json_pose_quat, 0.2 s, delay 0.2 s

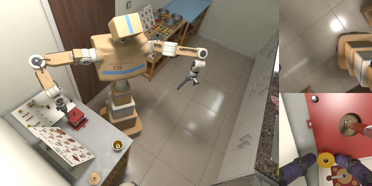R 209 -522 144, 0 0 -100, 92 39 0, 26, tips 0 -22 146, 0 21 147. L 385 414 402, 0 0 -100, 0 -100 0, 126, tips 0 75 146, 0 -74 147. Base. Camera 955 -293 1305, -54 29 -79, 34 93 10
{"right": {"position": [0.209, -0.522, 0.144], "rotation": [0.000, 0.554, 0.832, -0.001], "gripper": 0.026, "thumb": [0.000, -0.022, 0.146], "index": [0.000, 0.021, 0.147]}, "left": {"position": [0.385, 0.414, 0.402], "rotation": [0.001, -1.000, 0.000, 0.001], "gripper": 0.126, "thumb": [0.000, 0.075, 0.146], "index": [0.000, -0.074, 0.147]}, "base": [0.000, 0.000, 0.000]}

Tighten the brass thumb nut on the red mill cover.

{"right": {"position": [0.210, -0.522, 0.144], "rotation": [-0.001, 0.117, 0.993, 0.000], "thumb": [0.000, -0.021, 0.146]}}
